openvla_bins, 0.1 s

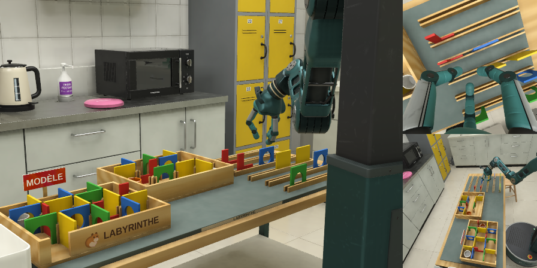R 204 7 1666, -7 86 50, 98 15 -12, 34, tips 0 -26 152, 21 12 152, -22 13 153. Base. Camera 486, 0 -98 -20

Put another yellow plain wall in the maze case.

140 127 136 126 141 131 59 128 128 128 128 128 128 128 128 128 128 128 128
